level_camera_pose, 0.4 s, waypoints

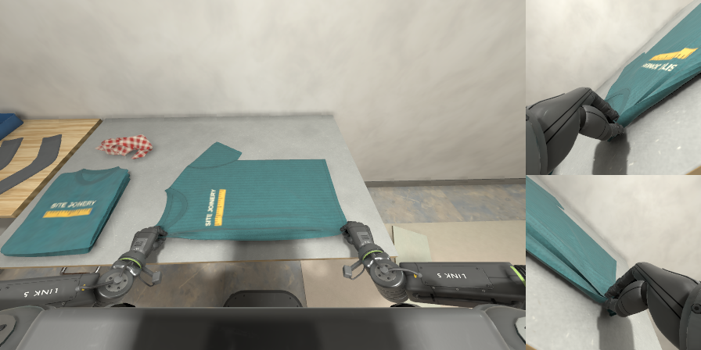R 279 593 218, -1 91 41, -2 -41 91, 0, tips 12 32 104, 18 43 106, 2 42 106, -11 40 102, -24 41 92. L -335 593 201, -1 91 42, 3 42 -91, 1, tips 13 -31 105, 18 -45 106, 3 -44 106, -11 -42 103, -23 -41 92. Base. Head 0 52. Camera 1413, 0 79 62, 100 0 0
R570648305499591541498459591000t500500500i500500500m500500500r500500500l500500500 L416648300499591542503542409001t500500500i500500500m500500500r500500500l500500500 B500500500 E500500

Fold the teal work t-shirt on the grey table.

R570648305499594534498466594051t501474500i500529499m501525499r500530501l500529501 L416647300499594534503535406052t500525499i500473499m501474500r501474500l500470500
